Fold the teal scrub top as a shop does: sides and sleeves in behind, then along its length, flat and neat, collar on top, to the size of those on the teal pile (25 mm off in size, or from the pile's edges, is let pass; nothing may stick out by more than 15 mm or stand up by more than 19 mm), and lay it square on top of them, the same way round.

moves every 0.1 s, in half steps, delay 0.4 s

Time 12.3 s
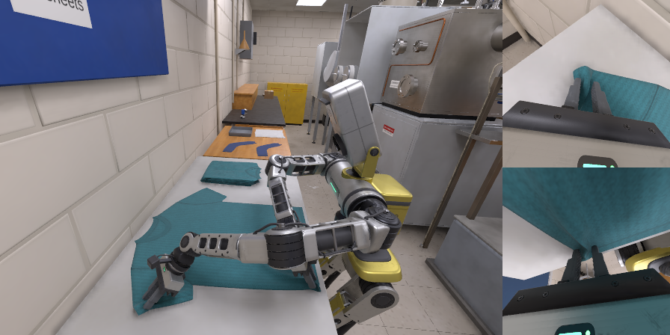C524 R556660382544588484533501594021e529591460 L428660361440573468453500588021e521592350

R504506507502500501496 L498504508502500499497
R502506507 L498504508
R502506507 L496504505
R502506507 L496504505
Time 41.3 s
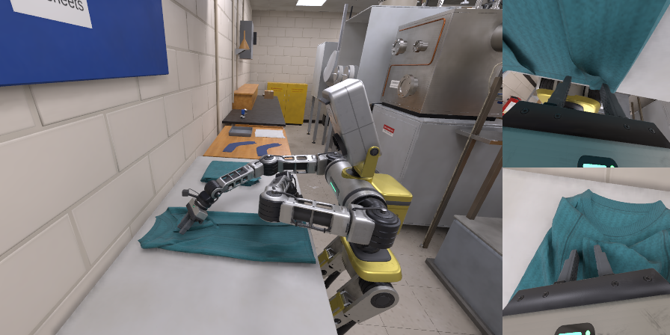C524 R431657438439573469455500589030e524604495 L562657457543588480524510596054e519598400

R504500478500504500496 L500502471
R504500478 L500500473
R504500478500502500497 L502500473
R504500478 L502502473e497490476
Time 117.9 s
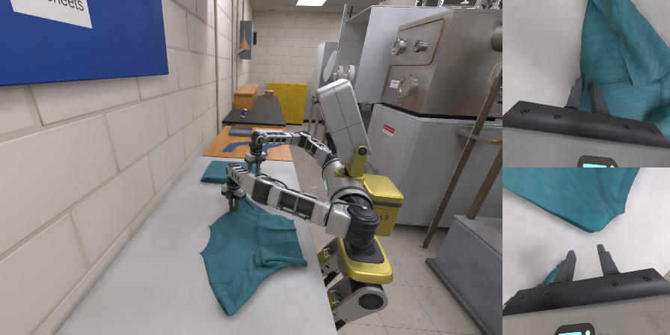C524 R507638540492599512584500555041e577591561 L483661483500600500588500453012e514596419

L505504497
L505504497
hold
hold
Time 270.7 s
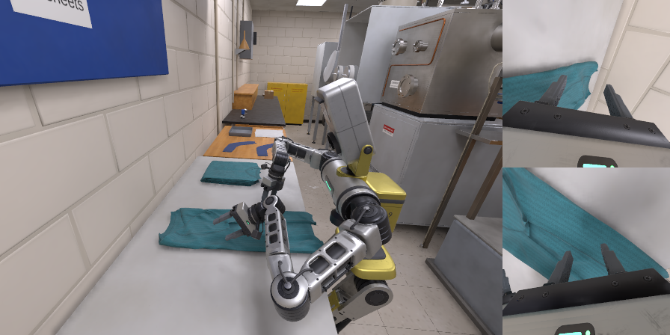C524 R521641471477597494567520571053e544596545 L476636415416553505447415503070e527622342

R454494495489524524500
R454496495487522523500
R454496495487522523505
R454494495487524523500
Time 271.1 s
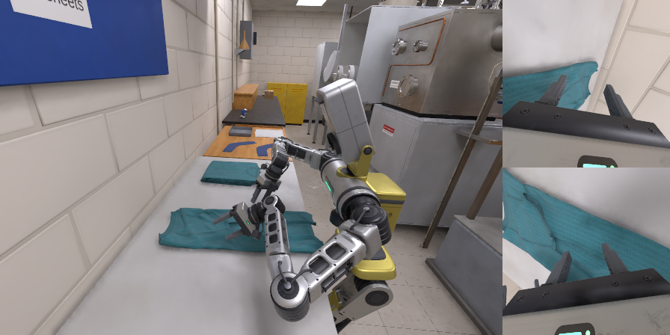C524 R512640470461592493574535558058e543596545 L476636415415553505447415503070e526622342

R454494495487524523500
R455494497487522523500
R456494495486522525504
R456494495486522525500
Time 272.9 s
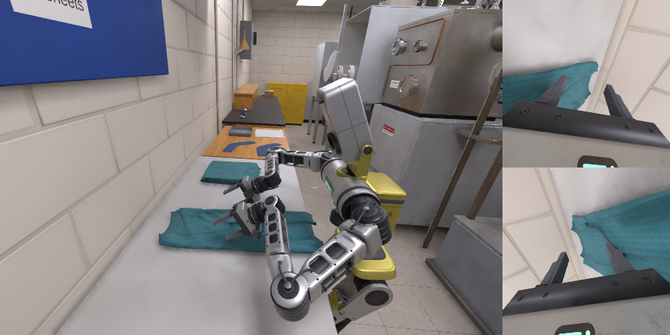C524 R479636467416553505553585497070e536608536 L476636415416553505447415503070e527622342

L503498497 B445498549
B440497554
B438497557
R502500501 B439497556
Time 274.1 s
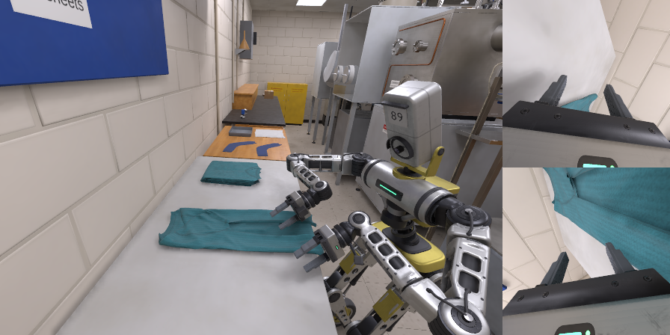C524 R529636429419553476551585515070e559608513 L544635379419553476449415485070e616622327

R503496503 L503496503 B458501469
B447501462
B441502457
B438503454
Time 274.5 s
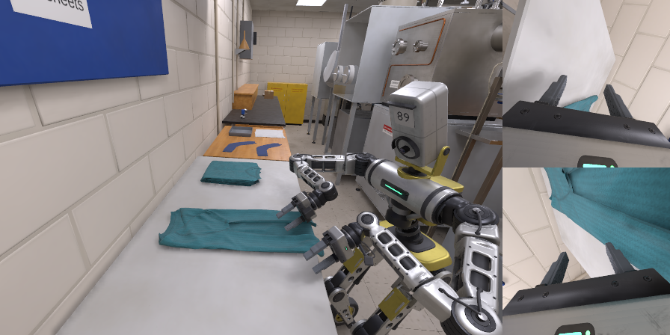C524 R534636430419553476551585515070e564608514 L549636380419554476449416484070e622622328

R502500501 L500500500 B437503453
B440503455
B447502460
B456501467
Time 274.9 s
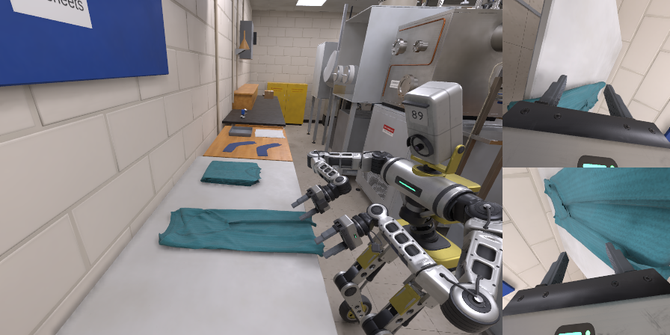C524 R550636446417553483552585510070e593608529 L561636395417553483448415489070e630622339

R496502499 B468501475
B481501485
R497502497 L497502497
R497502497 L497502497
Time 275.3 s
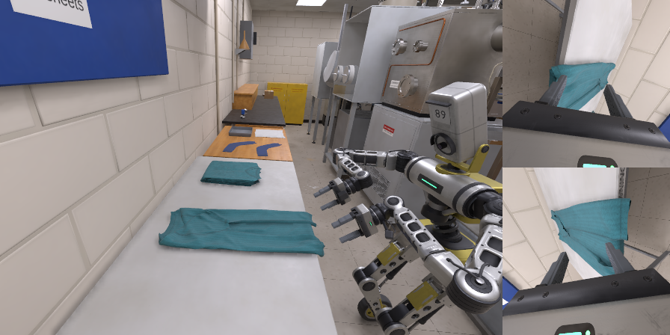C524 R582636469415553496553585502070e630608543 L584635417415553496447415497070e642622349

hold
hold
hold
hold
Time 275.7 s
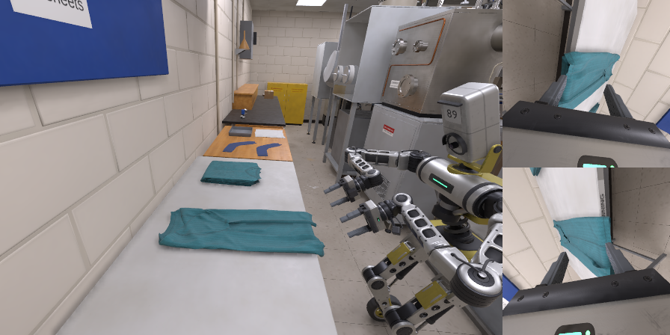C524 R592636475415553500553585500070e645608547 L592636423415553500447415500070e647622353

hold
R500506500 L500506500
R500518500e500518500 L500518500e500518500
R500532500e500534500 L500532500e500534500
R500544500e500544500 L500544500e500542500
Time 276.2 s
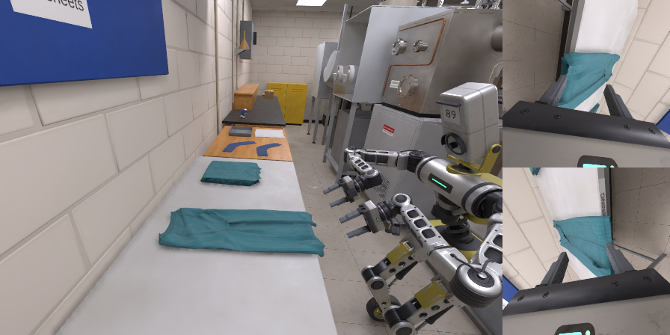C524 R591636475415553500553585500070e644608547 L591636422415553500447415500070e646622352

R500550500e500546500 L500550500e502544499
R500550500e500546500 L500550500e502546499
R500544500e500542500 L500544500e500544500
R500542500e500542500 L500540500e500542500
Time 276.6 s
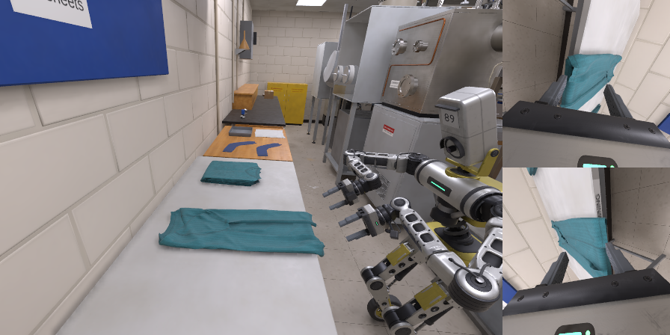C524 R591641475415553500553585500070e644612547 L591641422415553500447415500070e647625352

R500540500e500540500 L500538500e500540500
R500538500e500540500 L500538500e500540500
R500538500e500540500 L500540500e500540500
R500540500e500540500 L500540500e500540500
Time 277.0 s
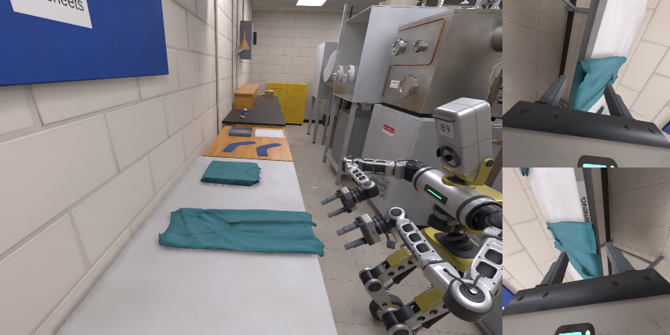C524 R592651475415553500553585500070e644621546 L591651422415553500447415500070e647635352

R500534500e500536500 L500532500e498536501
R500520500e498524499 L500518500e496526501
R500504500
hold
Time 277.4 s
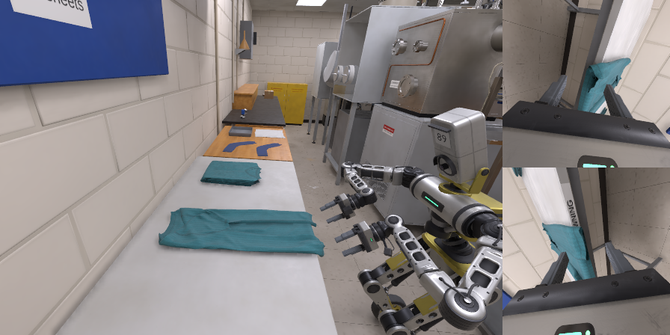C524 R592659475415553500553585500070e644630546 L591659422415553500447415500070e647644352

hold
hold
hold
R498500501500500506500 L494502505500500506504e492468493
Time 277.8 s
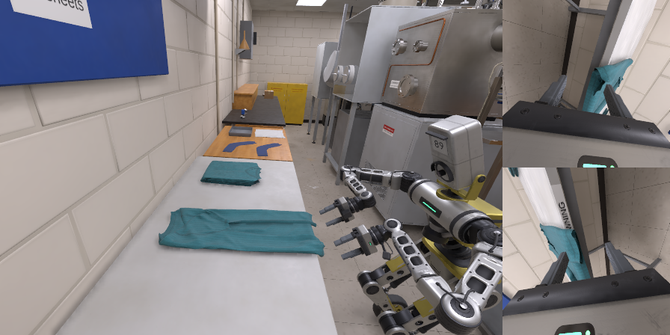C524 R591663475415553500553585500070e644635546 L591663422415553500447415500070e646649352

R496500501500502513504 L490502507500502513511e486440490
R494500500499502516500e493478496 L485500508499502516500e479402494
R493500496499500516500e485434487 L483502510501502517500e471374512
R490498497501500519500e478394475 L481502507501502517504e472352531
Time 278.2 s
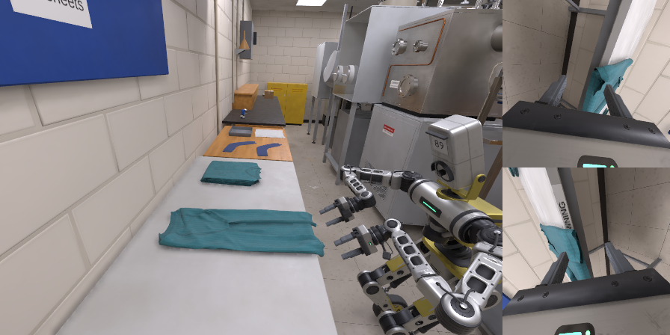C524 R591663475415553500553585500070e644635546 L591663422415553500447415500070e646649352

R485498502501502519500e479370452 L477504502499502516500e476342560
R478498504501502519500e483362428 L469504499499500516500e481342592
R473500507500502515500e489386422 L461502497499500516500e492374606
R471500508501502511500e495420430 L461502497499498512500e499416598
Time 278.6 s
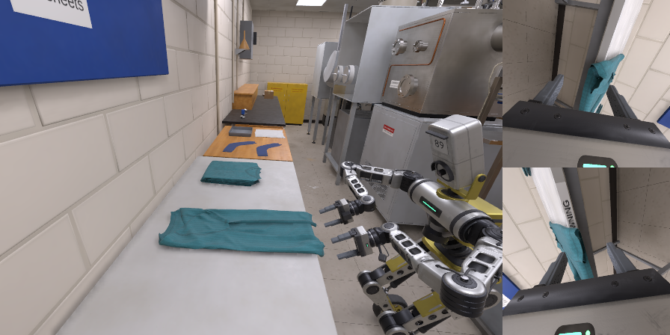C524 R590663474409542501542591500074e643629545 L588663425409542502458409500085e642630352

R471502506500502508500e499452448 L465502498500498508500e500452571
R472502502e498474464 L471502498501500504500e501474548
R477502500499500502500e498486479 L480504498e502486528
R485500500e500494487 L487502500500500500500e499494516
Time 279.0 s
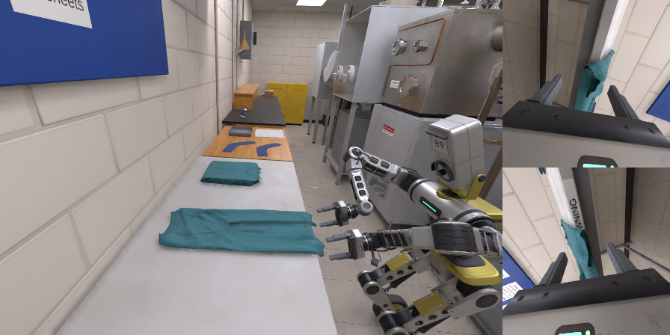C524 R585663475404530501530596500074e639603532 L581664425404529502471404501085e638599370

R492500500 L494502500
hold
hold
hold
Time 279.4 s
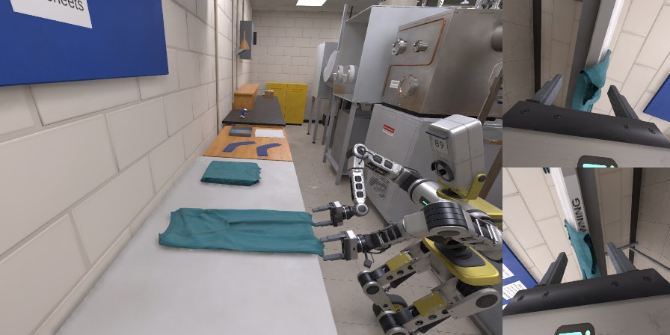C524 R580663475403526502526597499074e638596524 L575664425404526502474404500085e638592381

R496500501 L496500501
R489498501 L489498501
R484496499 L484496499
R481494501 L481494501
R483492501 L481492501
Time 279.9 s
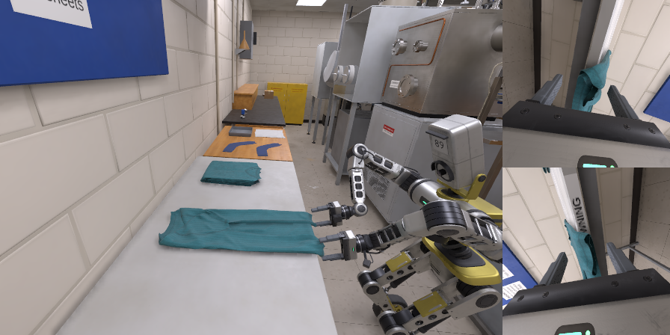C524 R579663475404526502526596499074e638596523 L575664425404527502473404500085e638592382

R485490500 L485490502e501504490
R490488499 L490488499e501506484
R494488500 L494488498e501506482
R498490501 L498486501e503504484
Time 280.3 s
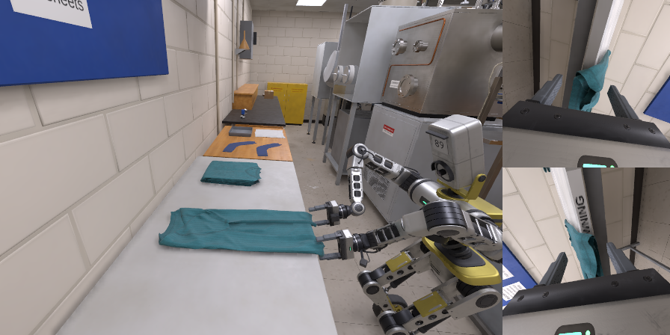C524 R575662476404526502526596499074e639595523 L571663425404527502473404500085e638592382

R500490500e502502509 L498488501e503506484
R502490499e502508515 L502488501e501506484
R502492501e500508515 L504490499e503506484
R504494501e502504509 L506492500e503506484
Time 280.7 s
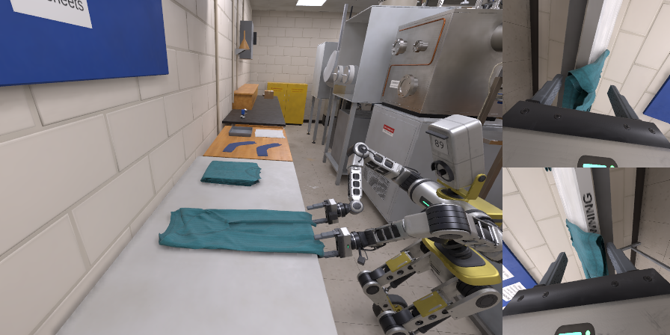C524 R573659476404526502526596499074e639594524 L569661425404526502474404500085e638592379

R506494500 L507492498e503506484
R506492500 L507488498e503506484
R504492499 L506488500e503506484
R504492499 L506488500
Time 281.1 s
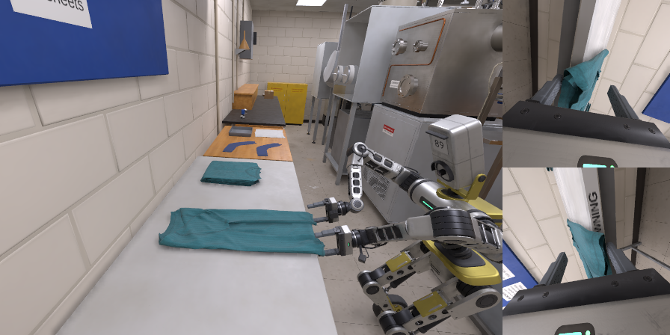C524 R574657476404526502526597499074e640595527 L570658425404527502473404500085e639593375

R502490499 L504488499
R502488501 L504486501
R500490500 L502488501
R498492499 L498490499
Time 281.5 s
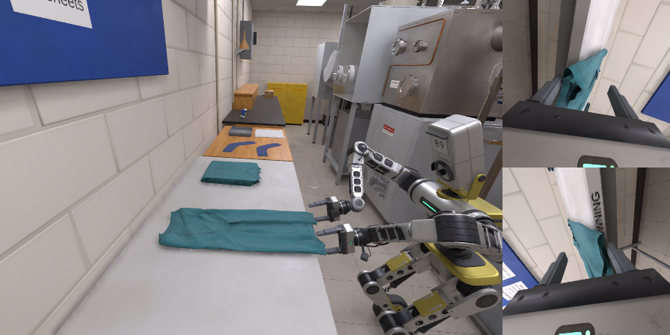C524 R575656475404526502526596499074e640594527 L571656425404527502473404500085e639594372

R494494500 L494490500
R491496502 L489490501
R491496502 L489492501e500506494
R494496500 L492496500e497514489
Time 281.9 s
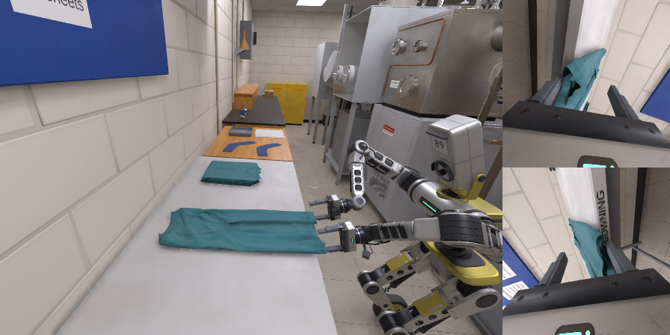C524 R575654475404526502526596499074e641593528 L572653425404527502473404500085e640593371

R496498501 L494498498e497516489
Le498510493
hold
R498500499
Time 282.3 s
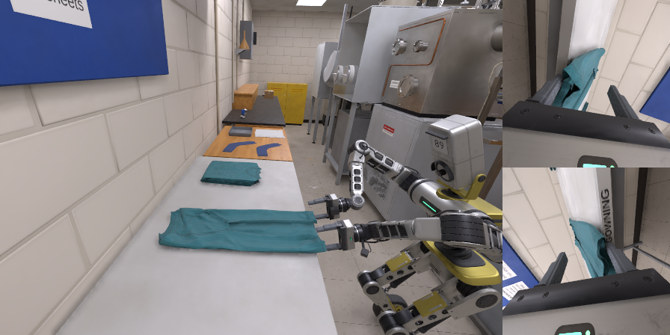C524 R573653476404526502526597499074e642592528 L570652425404527502473404500085e641593370

hold
hold
hold
hold
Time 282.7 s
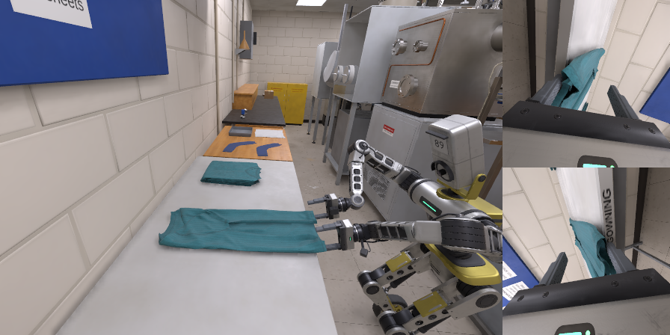C524 R573653476404526502526597499074e642592528 L569651425404526502474404500085e640595368

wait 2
R500502500500500500490 L502504501499500502487
R502504499500500500480 L502506501499500502475
R502508499 L504510501
R504510499500500500489 L504512499500500500489
R504512501 L504514499
R504512501500500500491 L502512499500500500489
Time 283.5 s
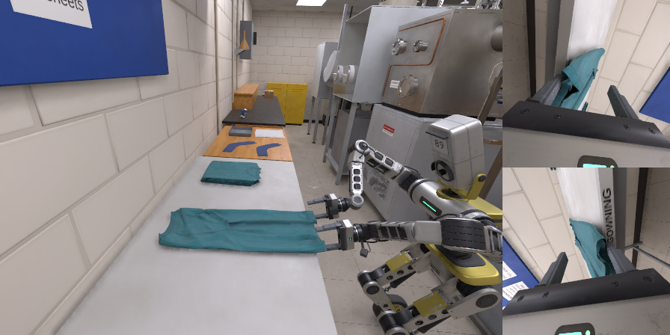C524 R573653476404526502526596499064e642592528 L569652425403526502474403501083e640595368

R504510499 L504512501
R504510499500500500491 L504512501500500500490
R504510499 L504512499e499496512
R504510501500500500492 L504512499500500500490e499488518
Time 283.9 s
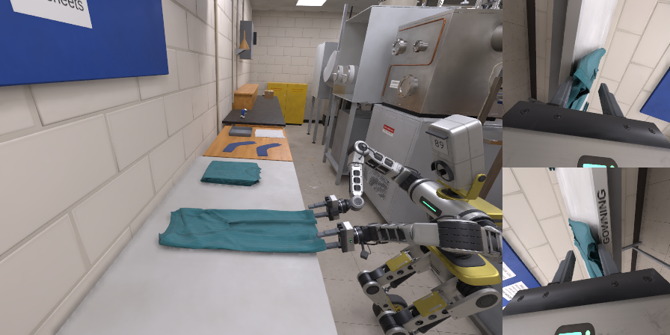C524 R574655475404526502526596499043e641594528 L570654425403526502474403501049e639596368

R504510501 L504510501e499488518
R502508499500500500492 L502508499500500500491e499490516
R502508499 L502508499500500500491e499490516
R502506499500500500497 L504508501500500500496e499490516
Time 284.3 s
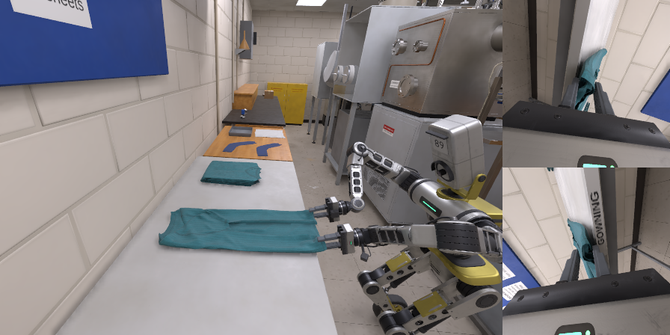C524 R574657475404526502526596499025e640595527 L571657425403526502474403501028e639597369

R502508501 L504510501e498494514
R502508501 L502508501e499496512
R502506501 L502506499e500496508
R502504499 Le500496506
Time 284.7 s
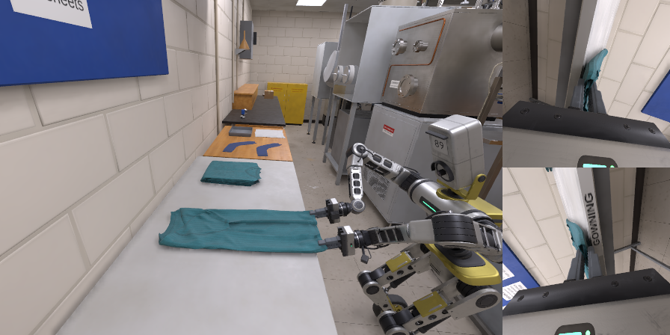C524 R575659475404526502526596499008e639596527 L572659425403526502474403501009e639595373

R502502499500500500490 L502502501
hold
hold
hold
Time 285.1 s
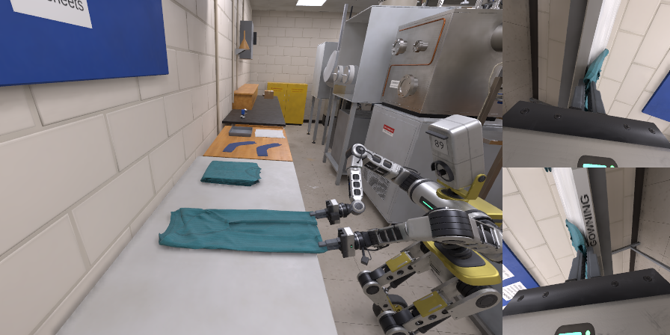C524 R575660475404526502526596499006e639597527 L572660425403526502474403501007e638594376

hold
R504498501 L504500499501500498500
R510498501501500498500 L508500500501500496500e502506486
R516496501501500496500 L516498501500500494500e504506480
R525496499500500494500 L525496499500500494500e506502481
R532492499500500492500 L532492499500500492500e509492482
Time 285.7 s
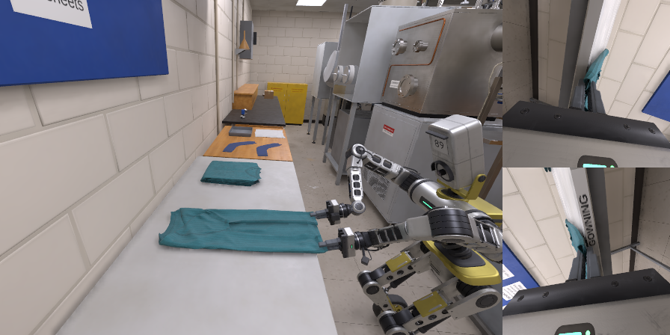C524 R576661475404526502526597499005e639597527 L572661425403525502475403501007e638594376

R537492500499500489500 L538492499499500489500e511494478
R542490500500500487500 L542490500500500487500e513498470
R546490499500500485500 L546490499500500485500e516490475
R550488500501502484500 L550488500499500483500e520478483
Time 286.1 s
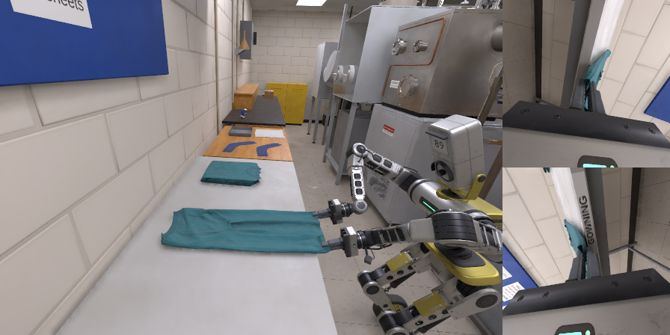C524 R579660475404529502529596500005e640596527 L576660425404529502471404501007e639594373

R552486501499502481500e524464509 L552484501499500481500e523470486
R554482499498500477500 L554484499500498477500e527466485
R556480500499500475500 L557482498499498475500e532462484
R556480500500500473500 L556480500500500473500e536462483
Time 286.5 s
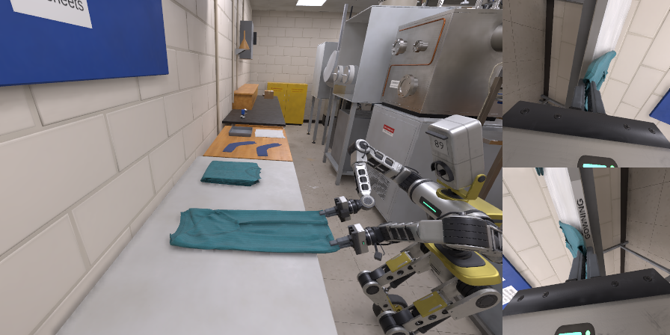C524 R588658475407537501537593500005e643591530 L585658425407537502463407501007e642592367

R552480499500500471500 L552478499500500471500
R548480499500500471500 L548478499500500471500
R544480500500500471500 L544480500498500472500
R538480499500500473500 L539482501498500472500
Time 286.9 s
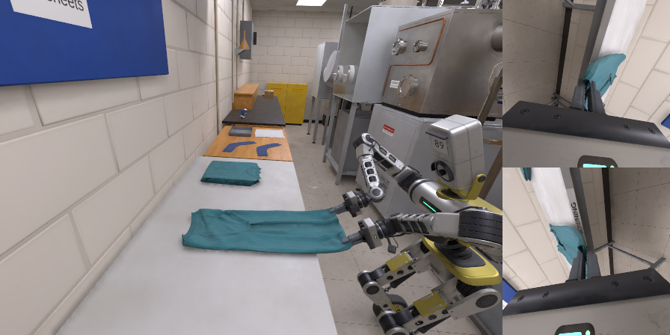C524 R600654475414552502552586499005e649584533 L597655424414552502448414501007e648585364

R534482499499500475500 L534482499499500475500
R525488501499500481500 L523486498502500480500
R515492500500500487500 L515492500500500485500
R506496500500502492500 L506496500
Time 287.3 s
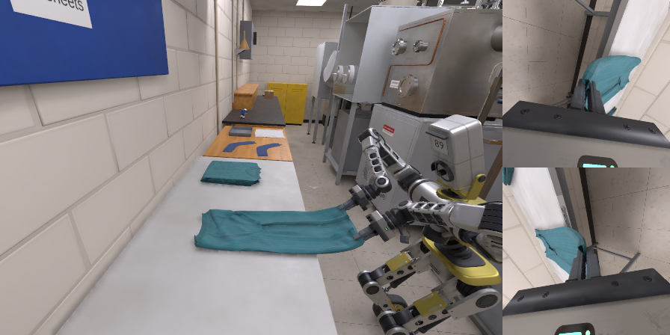C524 R611650475427568502568573499005e657578537 L607650424427568501432427502007e655579360

R502498501
R500500500500500500500
R500500500
hold
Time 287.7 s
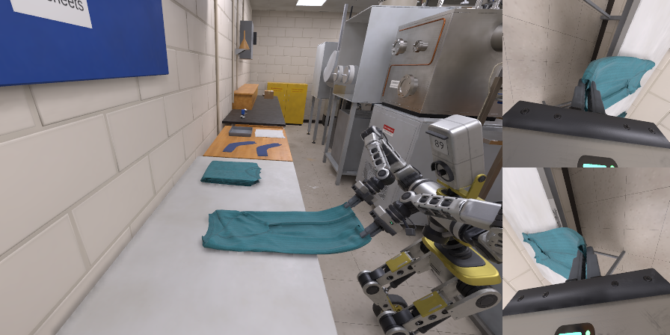C524 R616647475437577501577563499005e661576540 L612647424437578502422437502007e659577358

hold
hold
hold
hold
